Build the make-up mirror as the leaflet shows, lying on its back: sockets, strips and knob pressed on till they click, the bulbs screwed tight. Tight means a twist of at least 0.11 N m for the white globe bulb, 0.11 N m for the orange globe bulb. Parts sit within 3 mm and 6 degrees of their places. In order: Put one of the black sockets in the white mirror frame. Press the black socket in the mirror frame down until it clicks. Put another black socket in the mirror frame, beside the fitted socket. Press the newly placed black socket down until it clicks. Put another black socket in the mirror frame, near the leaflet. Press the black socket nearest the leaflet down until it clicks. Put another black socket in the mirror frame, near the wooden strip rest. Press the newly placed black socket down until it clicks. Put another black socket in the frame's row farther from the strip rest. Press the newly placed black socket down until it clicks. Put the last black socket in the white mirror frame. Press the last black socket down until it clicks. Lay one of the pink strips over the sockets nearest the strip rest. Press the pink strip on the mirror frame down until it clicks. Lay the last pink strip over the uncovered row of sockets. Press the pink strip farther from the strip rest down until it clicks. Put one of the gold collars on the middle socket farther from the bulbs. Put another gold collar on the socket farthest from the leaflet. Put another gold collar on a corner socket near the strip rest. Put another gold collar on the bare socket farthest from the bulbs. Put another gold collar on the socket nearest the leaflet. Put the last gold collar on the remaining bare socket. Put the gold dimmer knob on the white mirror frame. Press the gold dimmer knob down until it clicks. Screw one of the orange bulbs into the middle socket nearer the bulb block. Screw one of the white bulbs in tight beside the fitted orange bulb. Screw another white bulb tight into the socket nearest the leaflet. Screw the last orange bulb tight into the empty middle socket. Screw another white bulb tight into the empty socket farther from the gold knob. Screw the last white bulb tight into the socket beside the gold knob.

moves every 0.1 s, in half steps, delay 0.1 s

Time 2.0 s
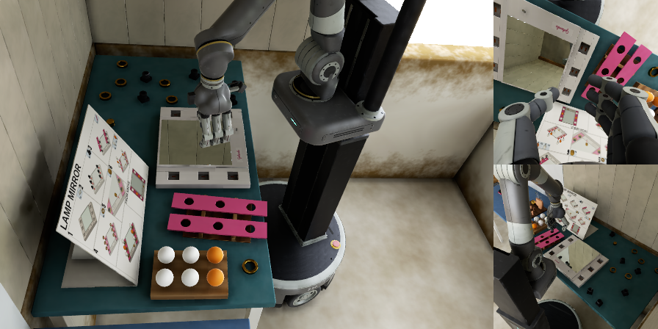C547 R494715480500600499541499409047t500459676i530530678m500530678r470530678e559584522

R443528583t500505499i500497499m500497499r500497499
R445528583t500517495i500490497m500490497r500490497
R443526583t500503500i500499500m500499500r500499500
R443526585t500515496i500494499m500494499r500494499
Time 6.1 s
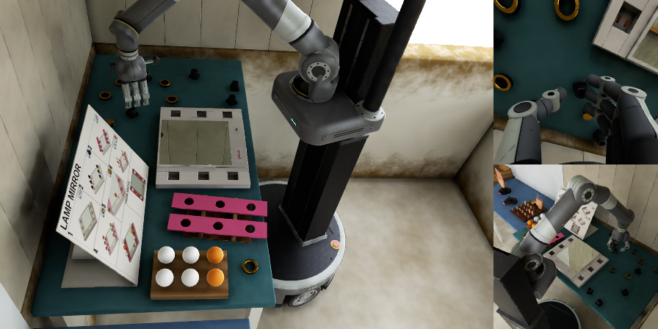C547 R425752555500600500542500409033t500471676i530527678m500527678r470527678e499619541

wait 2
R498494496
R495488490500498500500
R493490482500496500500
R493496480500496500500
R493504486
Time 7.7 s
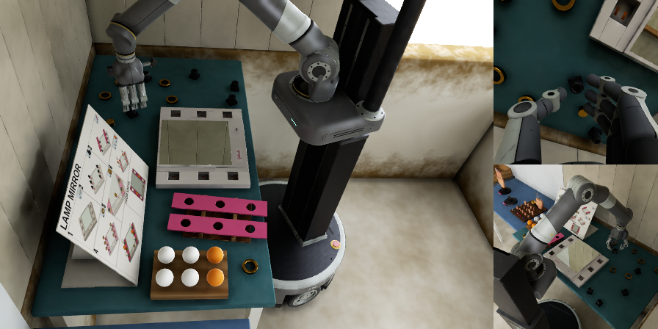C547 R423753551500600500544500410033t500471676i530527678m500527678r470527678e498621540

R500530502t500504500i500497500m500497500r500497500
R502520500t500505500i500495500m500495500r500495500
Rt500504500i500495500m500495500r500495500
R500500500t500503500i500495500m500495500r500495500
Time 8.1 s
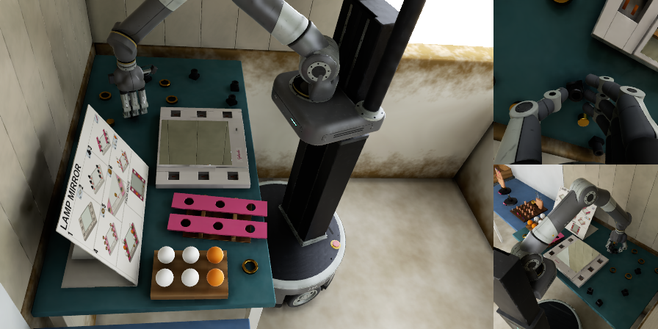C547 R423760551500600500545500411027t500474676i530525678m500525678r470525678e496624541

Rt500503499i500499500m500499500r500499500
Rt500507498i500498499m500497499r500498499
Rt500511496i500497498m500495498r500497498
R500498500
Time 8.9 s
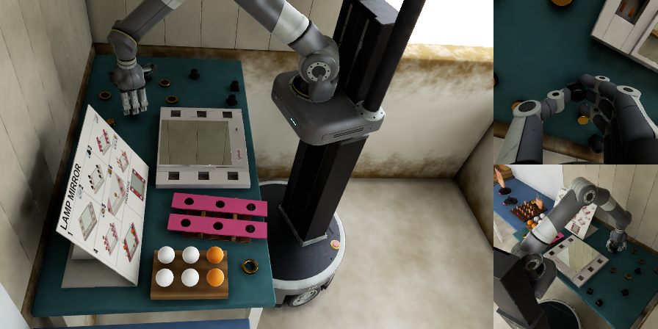C547 R424757551500600501545500410021t500481674i530517676m500525679r470517676e497622540

R564474498508530495500
R570480498508534495500e529464460
R570484498508534495500
R570484496510532495500
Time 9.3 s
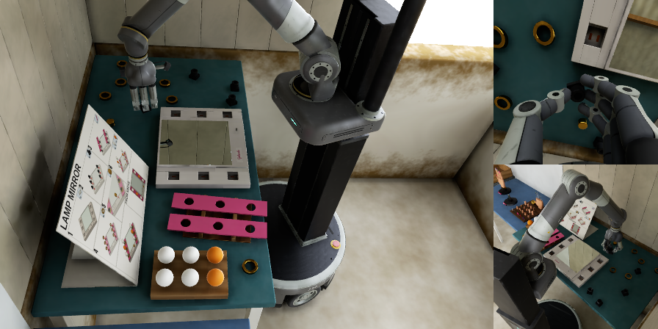C547 R437751550504600505524504403021t500480674i530516676m500525679r470516676e504613533

R570484496510534495500t500506498
R568486496510534495500t500506499
R568490498512532495500t500505499
R562498498512528497500
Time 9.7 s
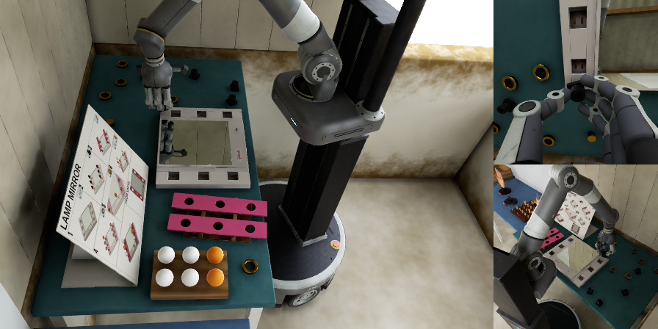C547 R453748550509599511498511401021t500480675i530516676m500525679r470516676e511606526

R540512499506518496500m500491498
R516522499502508496500t500504499i500501501m500492498r500501501
R502518500t500503499i500502501r500502501
Rt500502500m500493498
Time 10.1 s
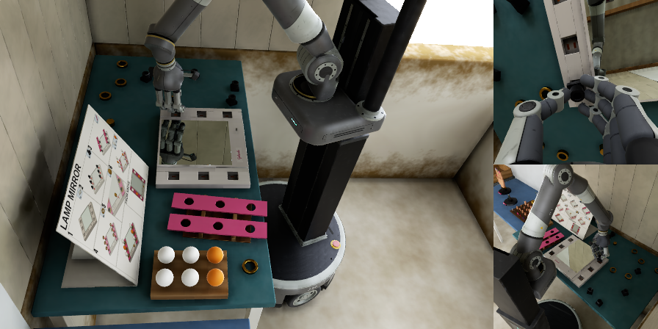C547 R462750550513598515484517403022t500480675i530516676m500524679r470516676e513605522

Rt500501500i500502501r500502501
Rm500494498
Ri500502501r500502501
Rt500501499m500495498
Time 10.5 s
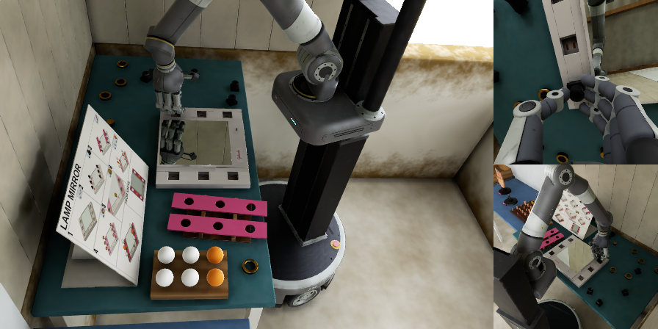C547 R462750550513598515484517403023t500478676i530518677m500524679r470518677e513606522

R500500500m500496499
Ri500501500r500501500
Rm500496499
R498506502498502504500t500504499i500499500m500494499r500499500
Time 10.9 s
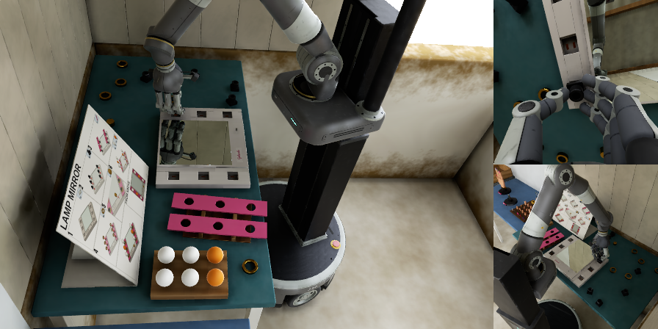C547 R462751550513598515484517403023t500477676i530519678m500523679r470519678e512606522

R498512502498502506500t500506498i500498499m500493498r500498499
R500512502t500507498
R500510500498500500500
R496506496t500505499m500494498
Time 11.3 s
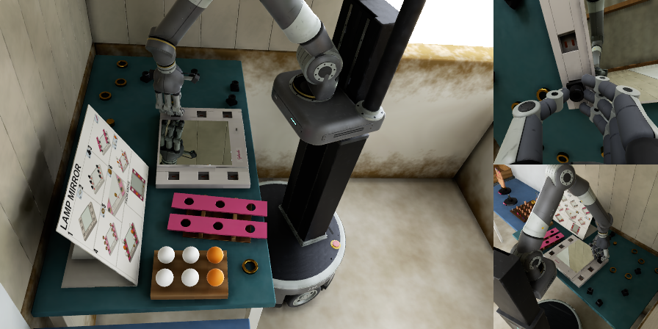C547 R462753550511598514483516403022t500478676i530518677m500523679r470518677e512606523

R494504494498500502500t500504499
R498502498492500507500t500503499m500494498r500501500
R504502504485500513500i500501500
R508506506483500513500t500503499
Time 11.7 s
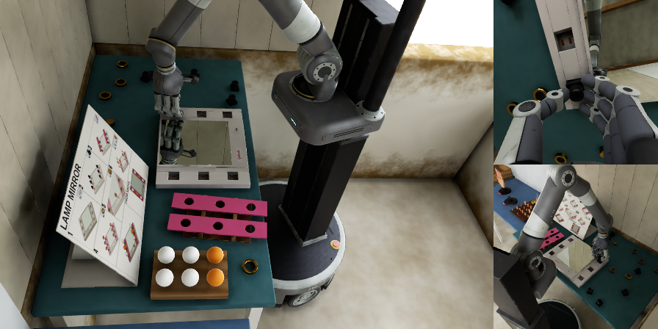C547 R461754549509599511482512402022t500478676i530518677m500523679r470518677e512606525

R506506506485500513500t500502499m500496498
R506504506489500509500t500501500m500499500
R506504506492500505500t500499500m500501500
Ri500501500m500501500r500501500
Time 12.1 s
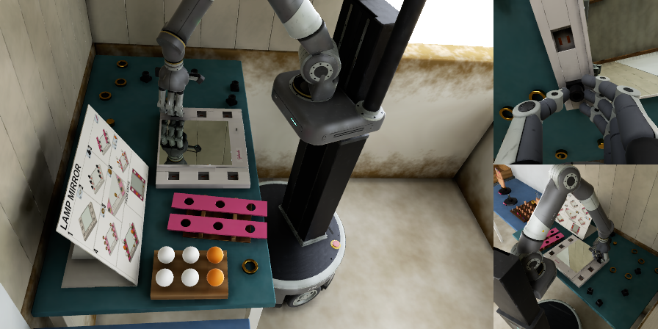C547 R462755550500600500482500402023t500478676i530519677m500524678r470519677e515603534

R502502502498500502500t500499500
Rt500499500
hold
hold
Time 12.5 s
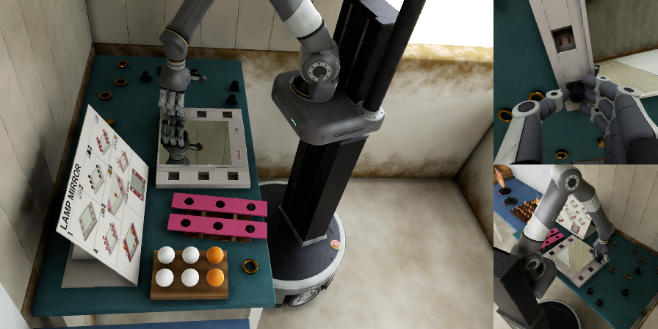C547 R463755551498600498482498402025t500477676i530520677m500525679r470520677e515603537

hold
Rt500495500i500505500m500504500r500505500
R500496500i500506501r500506501
R500488498502500498500m500502500
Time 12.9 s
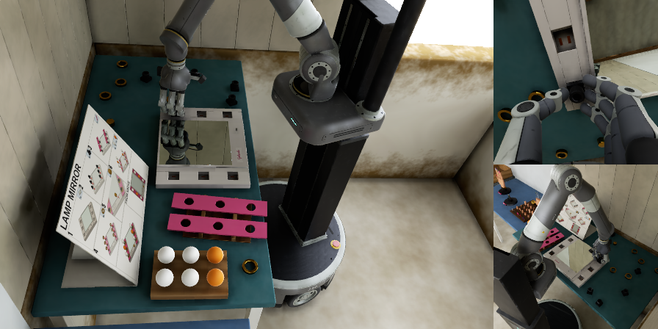C547 R463755551498600498482498402029t500475676i530522677m500527678r470522677e515603537

R500480494504500496500t500505500i500497501m500494500r500497501
R500476496t500505500m500494500
R498478498t500505500i500495500m500494500r500495500
R500484502t500505500i500495500m500494500r500495500
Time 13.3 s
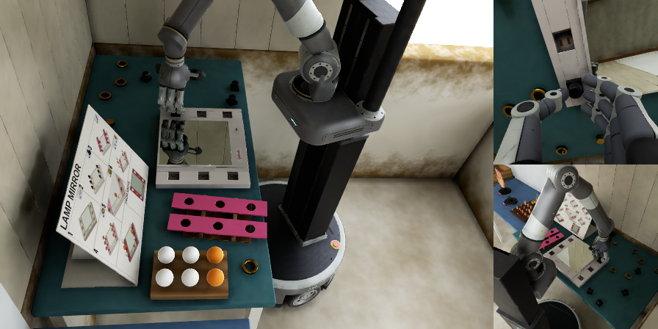C547 R463750550500600500482500402024t500476676i530521678m500523679r470521678e518601534

R500490500t500505500i500495500m500494500r500495500
R500494498t500505500i500495500m500494500r500495500
R500496500t500505500i500495500m500494500r500495500
Rt500505500i500495500m500494500r500495500
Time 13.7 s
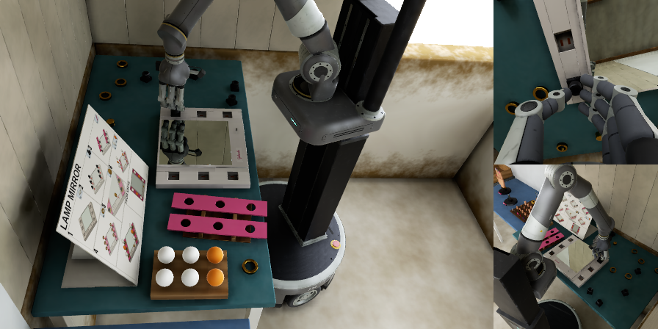C547 R463748550500600500482500402012t500481676i530516678m500517679r470516678e519600534

R500502500t500505500i500495500m500494500r500495500
R500504500t500505500i500494500m500494500r500494500
R500506500t500505500i500494500m500494499r500494500
R500510500t500505500
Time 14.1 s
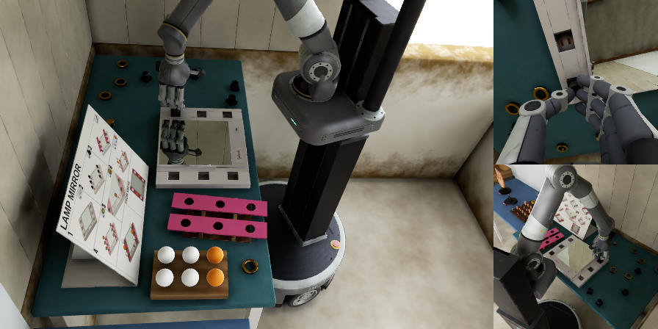C547 R462749550500600500482500402000t500487676i530510678m500510679r470510678e519600534

R500516500t500503499i500498499r500498499
R500518500t500504499i500498499m500496499r500498499
R502522502t500505498i500498499m500495499r500498499
R502526502t500509496i500496498m500493498r500496498
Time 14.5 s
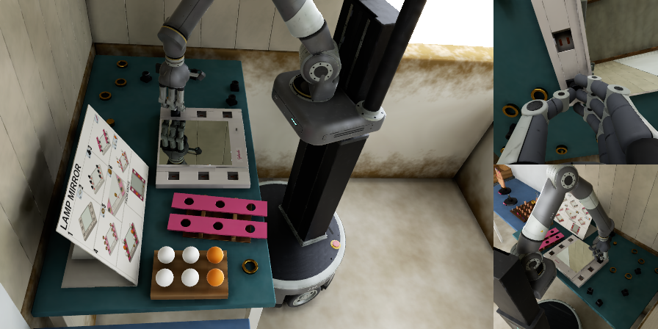C547 R462751550500600500482500402000t500489676i530506678m500509678r470506678e517601534

R504532502t500511495i500495498m500491498r500495498
R504540502t500511495
R502544500
R502544500m500490498
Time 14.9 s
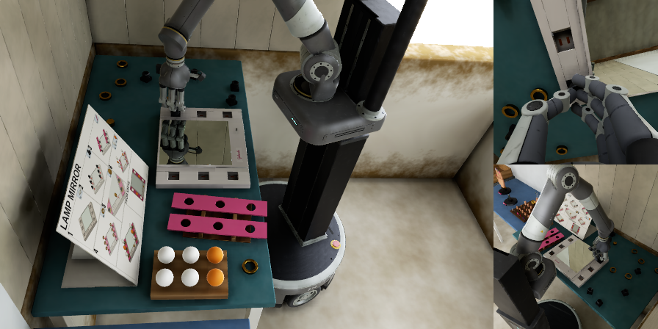C547 R462752550499600500481499402000t500490675i530502676m500510677r470502676e517602535

hold
hold
R502504498t500510496i500502501m500495500r500502501
R506478502t500499499i500512502m500505502r500512502
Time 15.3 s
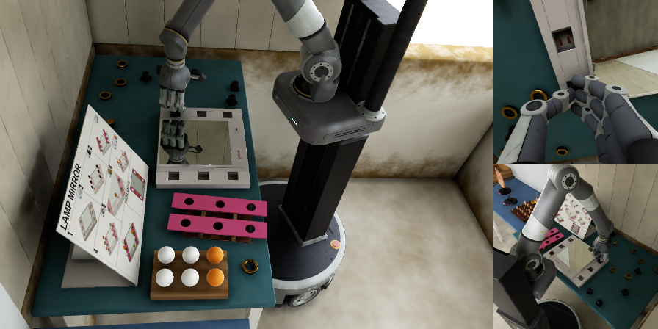C547 R463753550499600500481500402000t500489676i530501676m500507677r470501676e516602535

R527466522t500486500i500522502m500516501r500522502e532478500
R551468545t500481501i500524502m500517500r500524502
R562484562m500515500
R568496570500498500500t500490500
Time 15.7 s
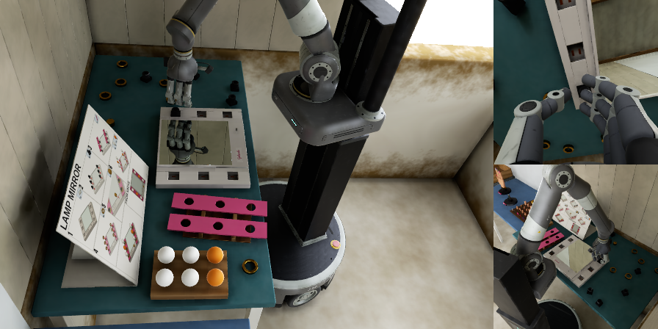C547 R470747557499600500482500402022t500477676i530522678m500522678r470522678e523598536

R572500571i500503500r500503500
R574500571500498498500
R572502571
R572502571
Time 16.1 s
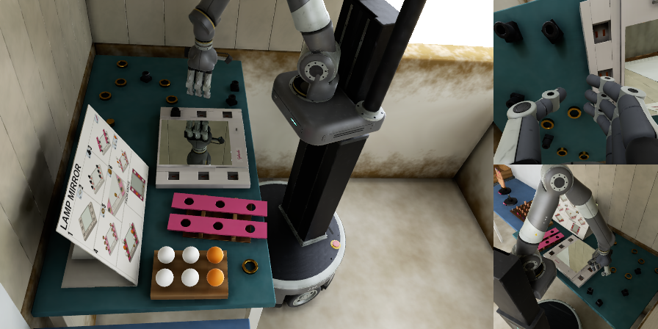C547 R486747573500600499483499401034t500470676i530528678m500527678r470528678e531594544

R572500569502498500500
R572500569
R572502571
R572502571500500498500
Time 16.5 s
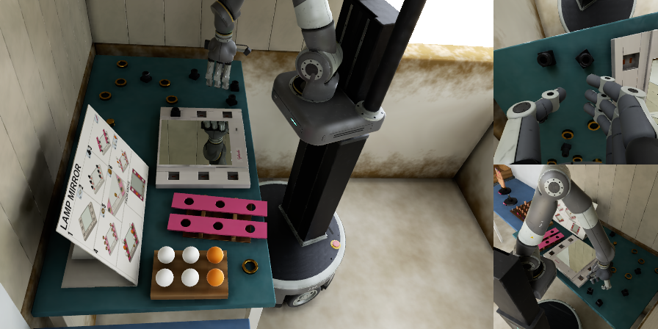C547 R502747589499600500484500401034t500470676i530528678m500527678r470528678e538593552

R566506564500498498500
R557512556
R534522532
R511526511
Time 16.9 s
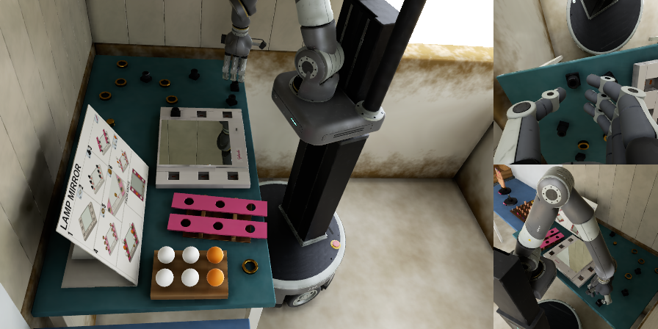C547 R516749602500600499485499401034t500470676i530528678m500527678r470528678e542593561

R502518502
R500506500
hold
hold
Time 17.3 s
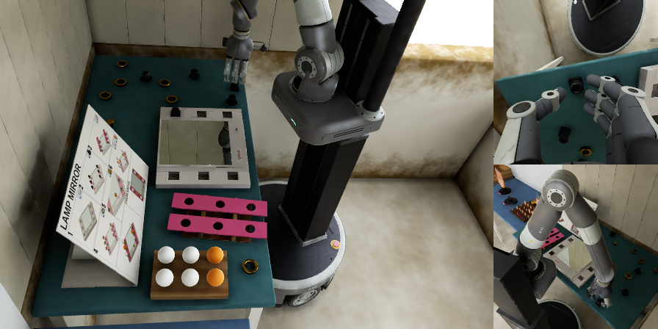C547 R517752603500600500485500401034t500470676i530528678m500527678r470528678e541595564

hold
R500514500500502500500
R500530500i500499500r500499500
R498536500t500503499i500498499m500498499r500498499
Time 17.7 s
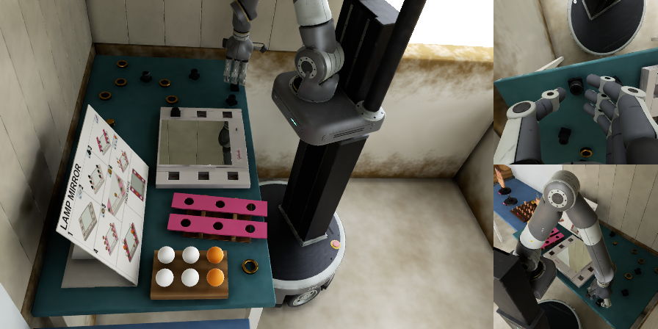C547 R517754603500600500484500401034t500470676i530528678m500527678r470528678e540596565

R498530500t500503500i500496500m500496500r500496500
R500518500t500504500i500495500m500495500r500495500
Rt500504500
R500502500t500504500i500496500m500496500r500496500
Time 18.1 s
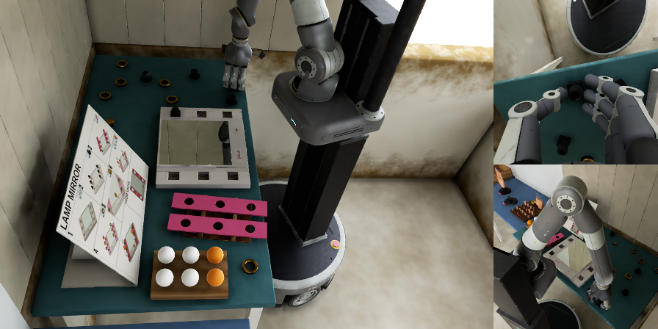C547 R516760603500600500484500401027t500473675i530524678m500524678r470524678e536600570

Rt500504500i500497500r500497500
Rt500503499i500498499r500498499
Rt500506498i500497499m500496499r500497499
R500498500t500509496i500496498m500494497r500496498
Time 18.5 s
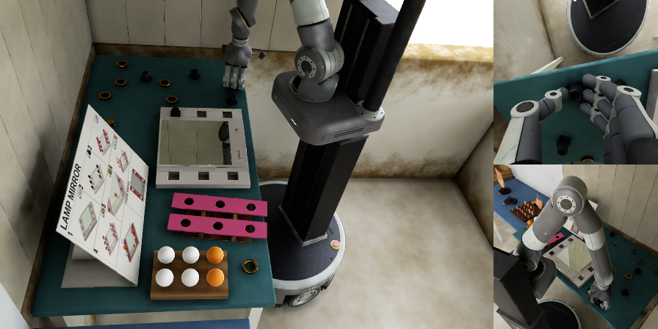C547 R516760603500600500484500401023t500476675i530520678m500522678r470520678e536600570

R500488498t500509497m500494498e501492486
R498476494i500496499m500492497r500496499e504486472
R486466475502502498500m500490498e503478452
R471460452504502496500m500490497
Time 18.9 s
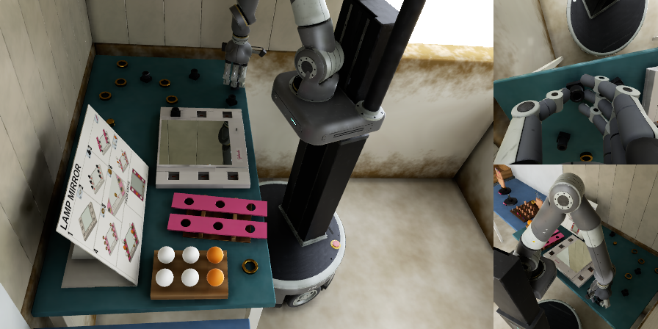C547 R516756602500600500484500401021t500479674i530516676m500524678r470516676e537598567

R458466431506500494500m500489497e498476430
R453474421506500494500i500499500r500499500e500482440
R451482419506500494500e497488448
R449486417506500494500e489494447
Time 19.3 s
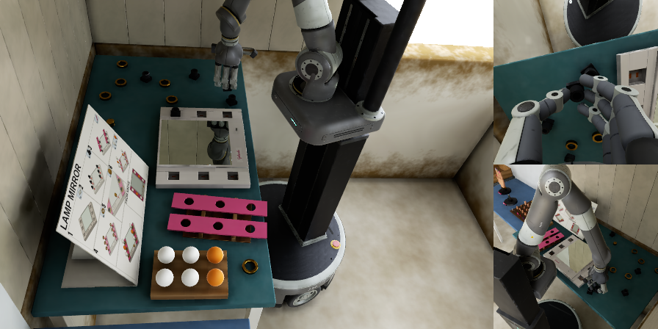C547 R507749586504600505484506402021t500479674i530515676m500523679r470515676e537593552

R447490414506500492500e481498445
R449492417506500492500
R449494419506502494500
R449494417506502496500
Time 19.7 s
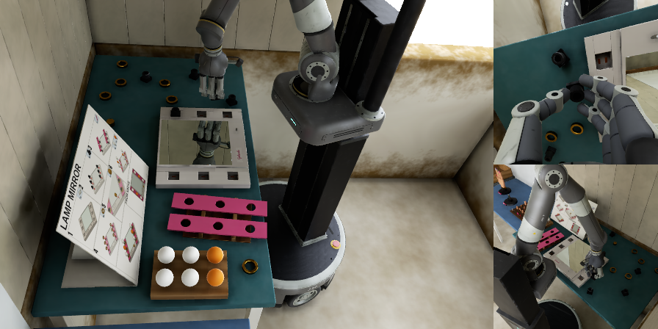C547 R495747568509599511484512402021t500479674i530514676m500523679r470514676e534592540

R455500423506500496500
R462510435504500494500
R476518462502500496500
R491522487
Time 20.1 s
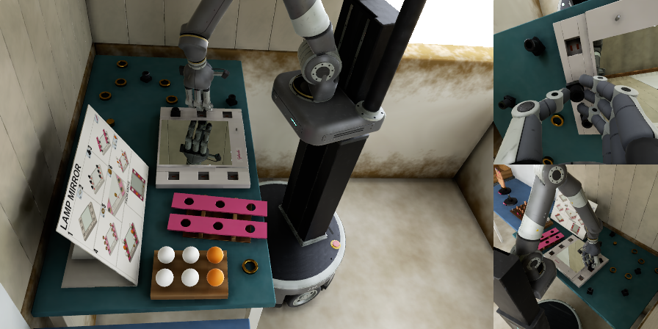C547 R486748552513598516484517403021t500479674i530514676m500523679r470514676e528595530

R500516500
hold
hold
Rt500506499m500488496
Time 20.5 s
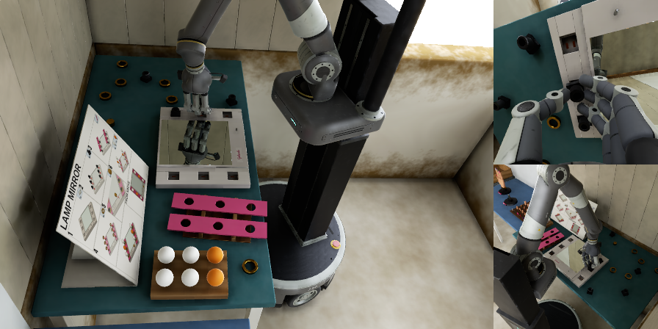C547 R486751552513598516484517403021t500479674i530514676m500523679r470514676e524597529

hold
hold
R502506502492506503500
R502510506484512507500t500506498m500490497
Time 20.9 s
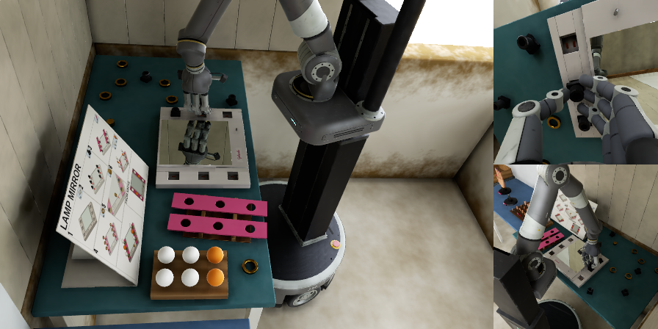C547 R486751552513598514484516403021t500479675i530514676m500523678r470514676e524597529

R501510508488508505500t500504499i500501501r500501501
R500510502m500491498
R497506492498500500500t500503500i500501501r500501501
R493502492498500502500t500502500i500501501m500492498r500501501
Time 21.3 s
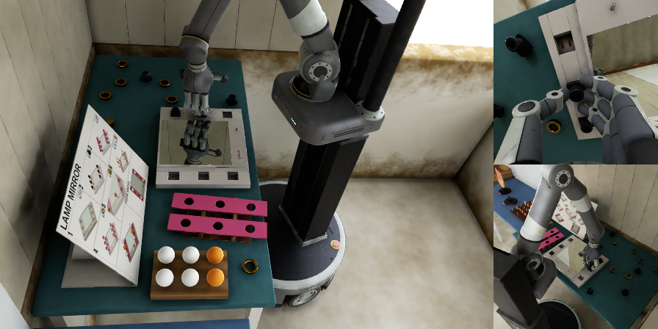C547 R486753552510599507478509403022t500478675i530515677m500523679r470515677e524597535

R498502500492502507500t500501500i500502501m500493498r500502501
R506506504485500511500m500495498
R508506506483500513500t500502499
R507506508485500513500t500502499m500497499
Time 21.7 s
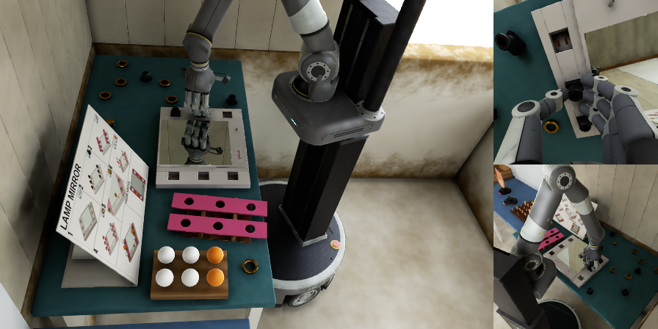C547 R486754552504600500478501402022t500476676i530517678m500521678r470517678e525597539

R506504506489500509500t500501500m500499500
R506504504492500505500t500499500m500501500
R502504504496500504500t500498500i500502500m500502500r500502500
R502502502498500502500t500498500
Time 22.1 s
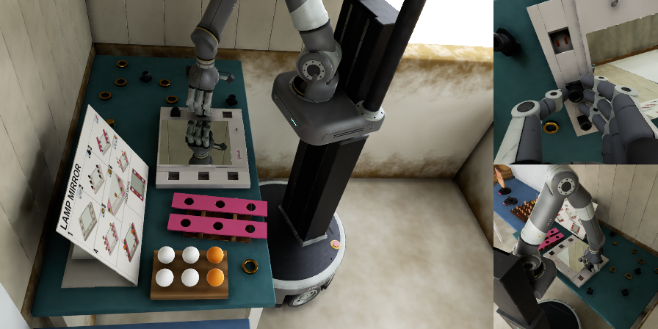C547 R487755553498600492478492403024t500475676i530517678m500523679r470517678e528596548

hold
R500500500t500501500
Rt500501500i500503500m500499500r500503500
hold
Rt500501500m500498500
hold
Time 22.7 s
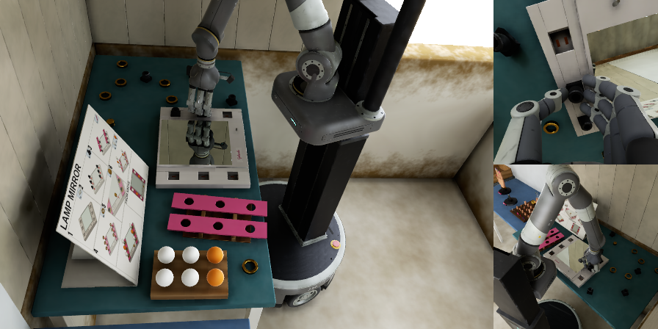C547 R487755553498600492478491403026t500475676i530520678m500524678r470521678e529596550

Rt500496500i500505500m500503500r500505500
R500498500i500505500m500504499r500505500
R500496500502500500500m500504499
R500488496510500497500m500502500
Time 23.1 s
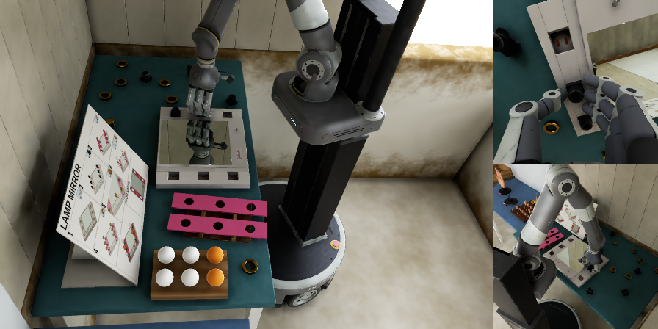C547 R487755553498600492478491403030t500472676i530525678m500526678r470525678e529596550

R498480494516500495500t500505500i500496500m500496500r500496500e505488452
R498478494512500497500r500495500
R500478500t500506500i500495500m500495500
R500484502t500506500i500495500m500495500r500495500
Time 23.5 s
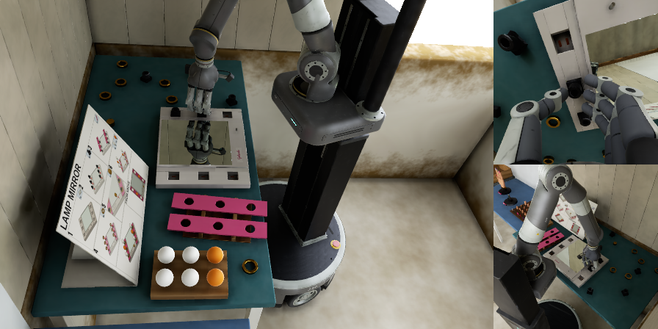C547 R486751553500600500478500402025t500475676i530523678m500523678r470522678e531594542

R500490500t500506500i500495500m500495500r500495500
R500494500t500506500i500495500m500495500r500495500
R500496500t500506500i500495500m500495500r500495500
Rt500506500i500495500m500495500r500495500
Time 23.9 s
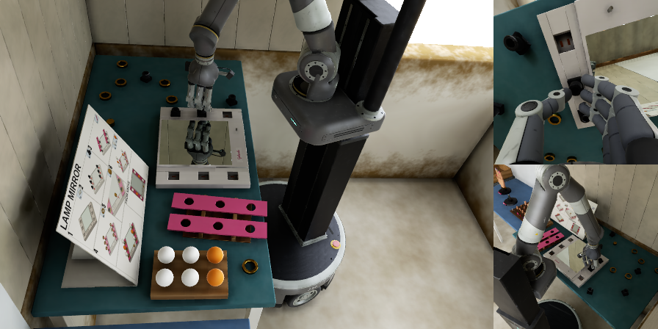C547 R486748553500600500478500402013t500482676i530517678m500518678r470517678e533593542

R500502500t500506500i500495500m500495500r500495500
R500504500t500506500i500495500m500495500r500495500
R500506500t500506500i500495500m500495500r500495500
R500512500i500495500m500495500r500495500
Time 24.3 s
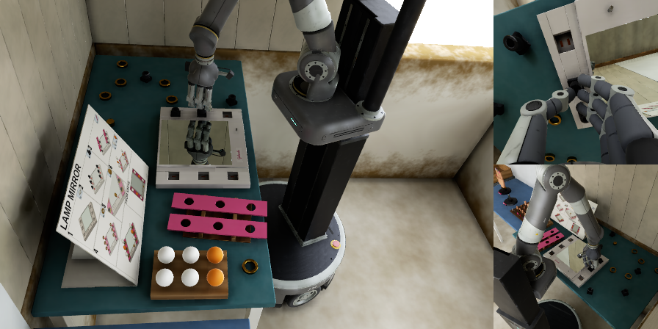C547 R486749553500600500478500402001t500488676i530511678m500512678r470511678e533593542

R500516500t500501500i500499500m500498500r500499500
R500516498t500505498i500498499m500498499r500498499
R500520498t500509496i500496498m500495498r500496498
R500524496t500514494i500494498m500494498r500494498
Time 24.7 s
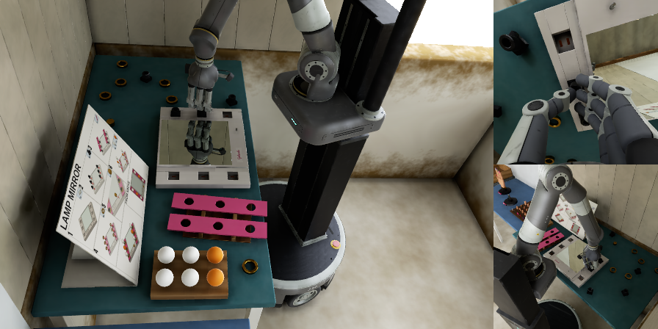C547 R486751553500600500478500402000t500490676i530508678m500510677r470508678e531594542

R500532496
R500536496
R500540496
R500536496
